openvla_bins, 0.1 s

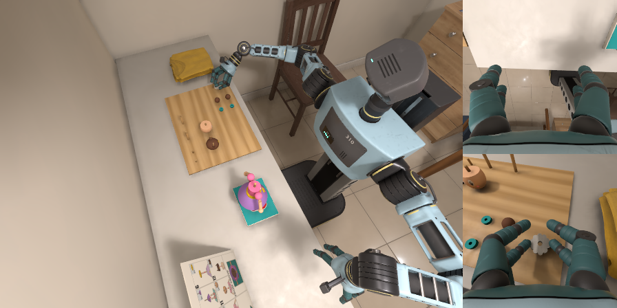R -80 -375 1197, -65 70 30, -59 -71 38, 23, tips 19 -21 130, 19 18 130, -19 23 131, -19 -23 130. L 297 340 645, 2 46 89, -39 -81 43, 112, tips 19 66 131, 19 -66 131, -19 -66 131, -19 66 131. Base. Camera 945, -2 -46 -89

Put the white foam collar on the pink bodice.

130 128 112 128 126 123 65 128 128 128 128 128 128 128 128 128 128 128 128 128 128 128 128 128 128 255 128 128 128 128 128 128 128 128 128 128 128 128 128 128 128
